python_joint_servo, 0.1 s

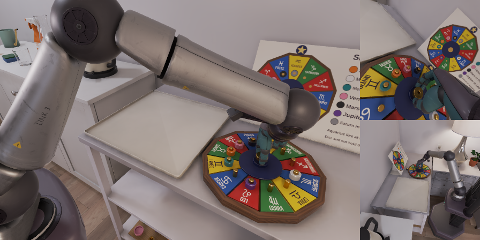R joints 28 40 -15 76 51 60 -91, 582 -256 60, -1 0 -100, 88 48 -1, 25, tips 14 26 125, 24 66 126, 6 67 125, -10 41 60, -21 41 54. Torso joints 470. Base. Camera 133 -420 462, 56 62 -55, 73 -69 -3
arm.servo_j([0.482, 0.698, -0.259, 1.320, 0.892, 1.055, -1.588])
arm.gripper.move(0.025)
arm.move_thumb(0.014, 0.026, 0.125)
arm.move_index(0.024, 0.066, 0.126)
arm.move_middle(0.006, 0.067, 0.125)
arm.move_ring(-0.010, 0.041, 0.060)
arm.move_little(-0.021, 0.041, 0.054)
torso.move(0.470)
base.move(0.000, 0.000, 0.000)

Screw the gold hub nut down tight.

arm.servo_j([0.257, 0.579, -0.435, 1.555, 0.925, 0.641, -1.108])
arm.gripper.move(0.010)
arm.move_thumb(0.016, 0.034, 0.123)
arm.move_index(0.023, 0.062, 0.125)
arm.move_middle(0.006, 0.064, 0.125)
arm.move_ring(-0.010, 0.042, 0.058)
arm.move_little(-0.021, 0.041, 0.053)
